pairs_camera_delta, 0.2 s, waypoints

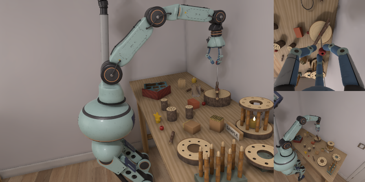R 471 -175 1192, 13 93 35, 94 0 -35, 22, tips 0 -17 146, 18 10 147, -17 11 147. Base. Camera 584, -12 -93 -35

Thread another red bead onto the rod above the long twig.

position x=+0 y=+10 z=+5 rotation rx=+0.1 ry=+0.0 rz=+0.0 grip=-15 thumb thumb_x=+0 thumb_y=-1 thumb_z=+0 index index_x=-6 index_y=-1 index_z=-2 middle middle_x=+6 middle_y=-1 middle_z=-2 | base forward=+0 left=+0 turn_left=+0.0
